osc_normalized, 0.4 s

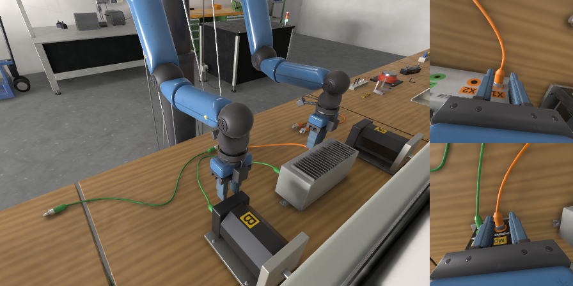R 554 -223 80, -2 0 -100, 1 100 0, 33. L 552 174 75, -1 0 -100, 1 100 0, 33. Base. Camera 866 -512 546, -64 49 -59, 59 80 2

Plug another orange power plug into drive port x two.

[-0.216, 0.565, 0.129, -0.002, -0.011, -0.439, 0.31, -0.338, 0.177, 0.155, 0.003, -0.003, -0.408, 0.31, 0.000, 0.000, 0.000]
